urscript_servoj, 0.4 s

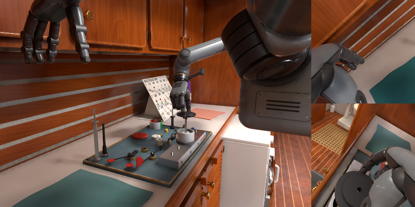R joints 86 95 -92 127 136 -58 -59, 389 -201 174, -20 -1 -98, -6 100 0, 51, tips 17 -1 123, 27 88 125, 6 45 63, -14 43 56. L joints 61 138 -39 141 114 -54 35, 429 335 397, 0 0 -100, -100 0 0, 96, tips 17 13 122, 29 -106 123, 6 -107 125, -18 -107 121. Torso joints 763. Base. Camera 48 630 390, 49 -85 -20, -87 -50 -1
servoj([1.4926, 1.6514, -1.6099, 2.2209, 2.3816, -1.0095, -1.0293]) # right
rq_move(119) # right
set_thumb([0.017, -0.001, 0.123]) # right
set_index([0.027, 0.088, 0.125]) # right
set_middle([0.006, 0.045, 0.063]) # right
set_ring([-0.014, 0.043, 0.056]) # right
servoj([1.0697, 2.4130, -0.6857, 2.4651, 1.9864, -0.9356, 0.6113]) # left
rq_move(0) # left
set_thumb([0.017, 0.013, 0.122]) # left
set_index([0.029, -0.106, 0.123]) # left
set_middle([0.006, -0.107, 0.125]) # left
set_ring([-0.018, -0.107, 0.121]) # left
set_torso([0.763])
set_base([0.000, 0.000, 0.0000])

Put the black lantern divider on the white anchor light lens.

servoj([1.4778, 1.6400, -1.6156, 2.2164, 2.3699, -0.9938, -1.0355]) # right
rq_move(160) # right
set_thumb([0.020, 0.024, 0.123]) # right
set_index([0.025, 0.067, 0.123]) # right
set_ring([-0.013, 0.043, 0.056]) # right
